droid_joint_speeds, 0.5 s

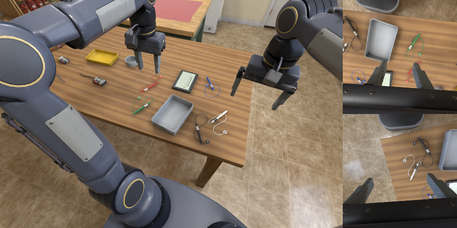R joints -26 26 13 77 -21 91 40, 432 -41 261, 0 0 -100, 0 100 0, 110. L joints 1 7 2 84 -20 90 9, 413 310 261, 0 0 -100, -13 99 0, 53. Torso joints 420. Camera 38 34 624, 52 26 -81, 45 -89 0

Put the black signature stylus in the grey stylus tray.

[0.41, -0.48, -0.15, 0.35, 0.03, -0.05, -0.55, 0.00, -0.33, 0.13, 0.17, 0.61, -0.04, -0.51, 1.19, 0.75, 0.000]
